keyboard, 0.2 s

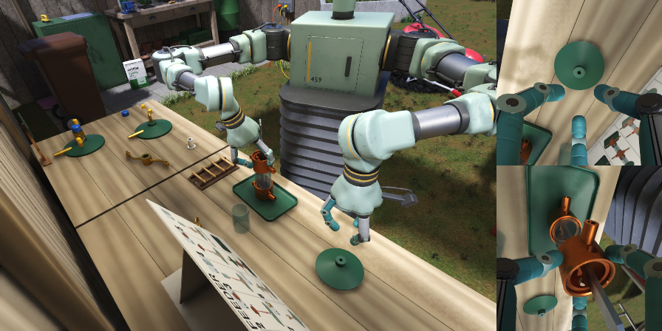R -5 505 679, 36 92 12, 87 -38 30, 55, tips 0 -29 145, 34 21 147, -33 20 146. L 182 506 410, 2 100 1, 13 1 -99, 39, tips 0 27 147, 23 -13 146, -24 -14 146. Base. Camera 663, -4 61 79, 100 7 0

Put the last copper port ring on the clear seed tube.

R> z4 thumb 0 -2 0 index 3 2 0 middle -4 1 0
